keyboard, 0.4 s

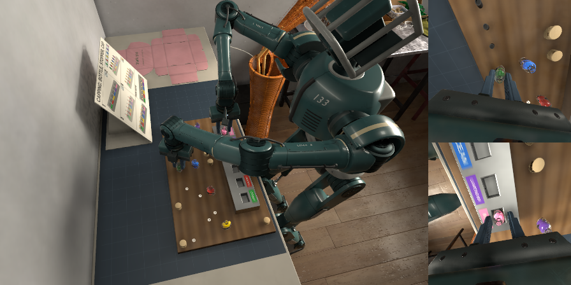R 41 853 752, 0 100 0, -98 0 -21, 34. L -131 862 582, 0 100 -1, 96 0 -28, 21. Base. Camera 914, 0 78 62, 100 0 0

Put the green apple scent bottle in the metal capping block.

R> r1 z4 L> d61 r31 s34 q7 x21
